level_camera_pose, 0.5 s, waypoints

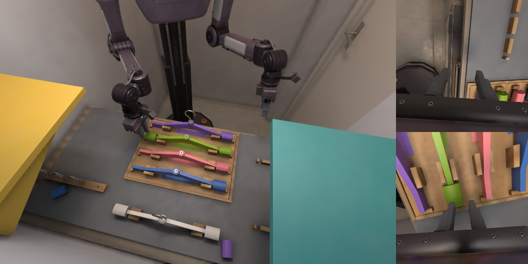R -230 639 406, 6 99 -8, -33 -6 -94, 24. L 279 593 492, 7 96 -26, -23 -24 -94, 48. Base. Camera 1595, 0 84 54, 100 1 0
R443660351506599492467494406024 L570648373507596474477476406048 B500500500

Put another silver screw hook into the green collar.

R410665314511599498476500403024
